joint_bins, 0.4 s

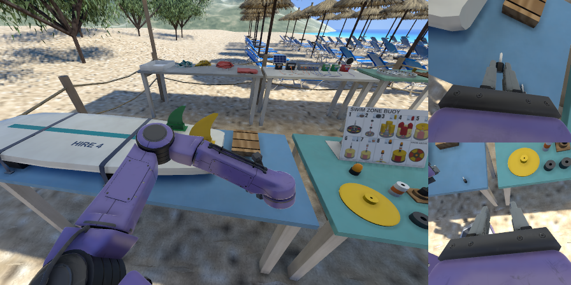R joints 132 99 89 132 74 102 -19, 402 -325 295, 58 27 -77, 43 -91 0, 45. L joints 106 25 73 109 19 122 78, 539 119 115, 57 43 -70, 60 -80 0, 18. Torso joints 596. Base. Head 30 36. Camera 126 44 588, 69 41 -59, 51 -86 0

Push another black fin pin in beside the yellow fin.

128 128 128 128 128 128 128 123 143 195 134 156 135 101 89 0 128 128 128 128 128 128
